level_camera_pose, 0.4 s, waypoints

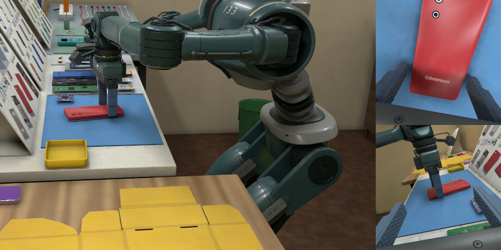R -243 399 1597, 18 1 -98, -98 1 -18, 96. L -184 464 1386, 0 100 0, -38 0 92, 84. Base. Camera 487, 2 34 94, 100 -5 0
R439600649518501402402501482096 L454616597500600500462500592084 B500500500

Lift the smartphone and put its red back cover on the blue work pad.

L454620597
